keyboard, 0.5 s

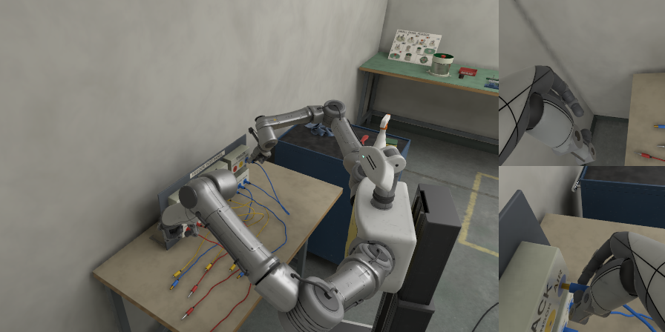R 14 972 1533, -59 80 8, 56 34 76, 1, tips 18 38 122, 19 62 124, 7 49 68, -11 46 61. L -183 709 745, -1 98 18, 100 0 5, 10, tips 17 -32 122, 18 -70 124, 7 -47 80, -11 -43 71. Base. Camera 1171, 0 54 84, 100 -1 0

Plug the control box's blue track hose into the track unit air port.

R> a16 f3 w9 x1 thumb 2 16 -10 index 3 -15 -13 middle 0 0 -2 ring 0 1 -1 L> s1 x1
